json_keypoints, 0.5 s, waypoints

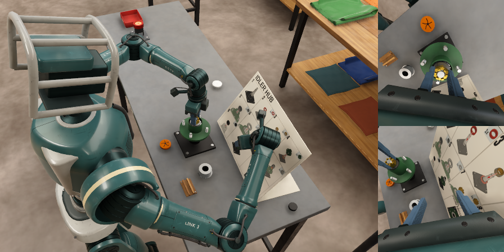R 540 -131 187, 20 52 -83, 93 -36 0, 72. L 450 90 147, 0 0 -100, 79 61 0, 29. Base. Camera -2 -623 1108, 33 55 -77, 87 -50 1
{"right": {"points": [515.7, -192.6, 286.5, 497.0, -114.2, 186.4, 582.8, -147.1, 186.8]}, "left": {"points": [450.7, 89.9, 267.0, 469.7, 105.1, 147.0, 430.6, 74.8, 147.1]}, "base": [0.0, 0.0, 0.000]}

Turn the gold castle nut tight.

{"right": {"points": [516.9, -192.8, 286.5, 497.1, -114.5, 186.5, 583.1, -146.8, 186.5]}, "left": {"points": [452.0, 90.5, 267.9, 472.1, 114.4, 147.9, 431.0, 66.3, 148.0]}, "base": [-0.5, 0.3, 0.000]}
